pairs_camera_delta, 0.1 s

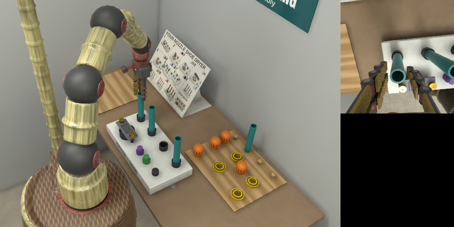R -137 -92 1805, -5 73 68, 47 62 -63, 40. Base. Camera 2144, 4 -73 -69

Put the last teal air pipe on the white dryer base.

position x=+1 y=-17 z=-16 rotation rx=-0.1 ry=+0.3 rz=-0.3 | base forward=+0 left=+0 turn_left=+0.0
